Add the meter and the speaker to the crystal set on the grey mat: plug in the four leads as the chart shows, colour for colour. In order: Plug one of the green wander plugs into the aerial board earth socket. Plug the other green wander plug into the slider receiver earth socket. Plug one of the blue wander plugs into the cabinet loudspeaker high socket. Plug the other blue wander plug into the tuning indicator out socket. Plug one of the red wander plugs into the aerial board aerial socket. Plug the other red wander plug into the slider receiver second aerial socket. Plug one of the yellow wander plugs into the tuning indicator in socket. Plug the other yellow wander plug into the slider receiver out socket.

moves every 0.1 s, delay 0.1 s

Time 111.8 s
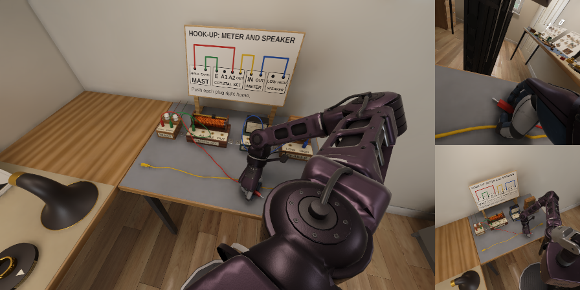C549 R527640318523596488438505422013t514521591i515557591m505537562r491534555l482534549e573554319 E454549

hold
Ri500496501
Rt500502500i500496501
Ri500496501
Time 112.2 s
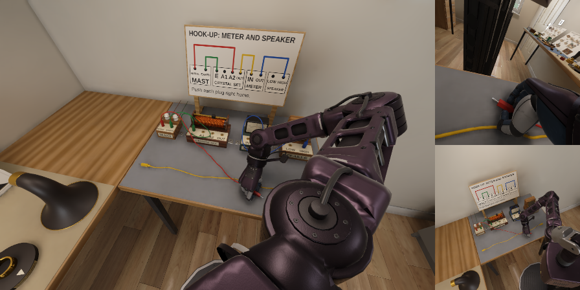C549 R527639318523597488438505422006t514526591i515553591m505537562r491534555l482533550e573554319 E454549

Rt500497500i500496501
Rt500500499i500498499
Rt501507497i501494497m500500498r500500498l500500498
Rt502513494i502491495m500500497
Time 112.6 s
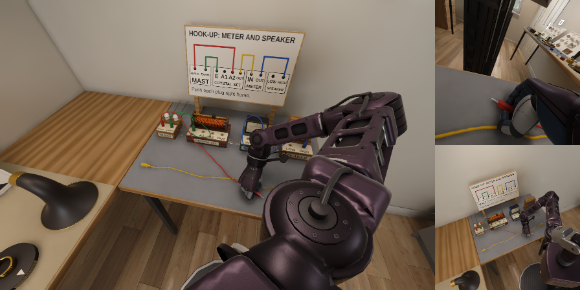C549 R527640318523597488438505422005t514525590i515550591m505537562r491534555l482533550e573554319 E454549

Rt502512494i502490495r500500497l501500498
R499497500t501511495i502489495m500500497l501501498
R500493500t501510496r500500498
R500488500t501508497i502490495m500500497r500500498l500500498
